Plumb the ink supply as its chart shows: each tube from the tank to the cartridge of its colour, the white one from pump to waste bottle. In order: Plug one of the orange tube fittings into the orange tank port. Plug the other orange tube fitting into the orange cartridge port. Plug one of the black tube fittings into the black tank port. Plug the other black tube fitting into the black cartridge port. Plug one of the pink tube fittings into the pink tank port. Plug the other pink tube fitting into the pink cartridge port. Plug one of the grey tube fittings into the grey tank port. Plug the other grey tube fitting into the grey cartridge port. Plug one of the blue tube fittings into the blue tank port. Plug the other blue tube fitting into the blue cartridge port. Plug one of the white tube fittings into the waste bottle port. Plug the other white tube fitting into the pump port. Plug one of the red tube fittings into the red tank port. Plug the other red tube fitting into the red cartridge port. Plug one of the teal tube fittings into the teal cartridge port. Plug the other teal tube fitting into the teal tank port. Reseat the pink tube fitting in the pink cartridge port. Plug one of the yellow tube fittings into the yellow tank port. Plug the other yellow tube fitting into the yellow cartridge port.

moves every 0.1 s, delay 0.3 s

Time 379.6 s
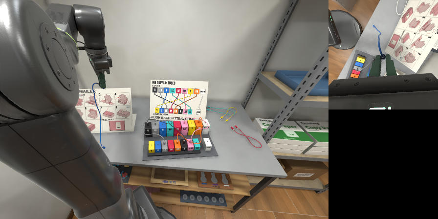C539 R434566372483598507447484583011e461510277 E462539

R501500499
hold
hold
hold
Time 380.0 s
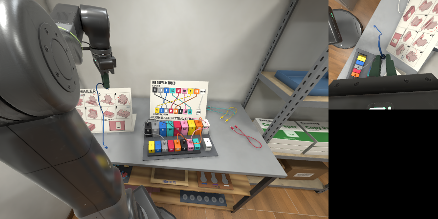C539 R437567372482598506446485583011e461510277 E462539

hold
R498499499
R498500499
hold
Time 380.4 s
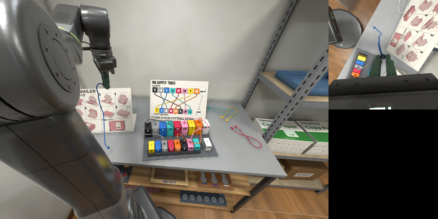C539 R437567372482598507446485583011e461510277 E462539

hold
hold
hold
hold
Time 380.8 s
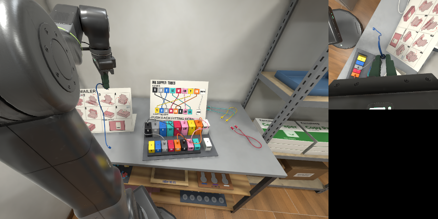C539 R436567372483598506446485583011e461510277 E462539

hold
hold
hold
hold
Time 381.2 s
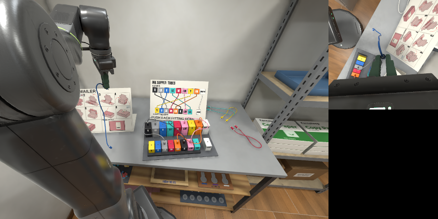C539 R436567372482598507446485583011e461510277 E462539

hold
hold
hold
hold
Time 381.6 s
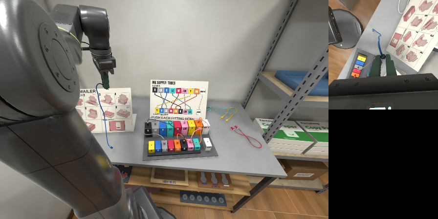C539 R436567372482598507446485583011e461510277 E462539

hold
hold
hold
hold
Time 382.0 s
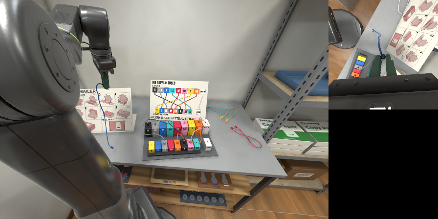C539 R436567372482598507446485583011e461510277 E462539

hold
hold
hold
hold
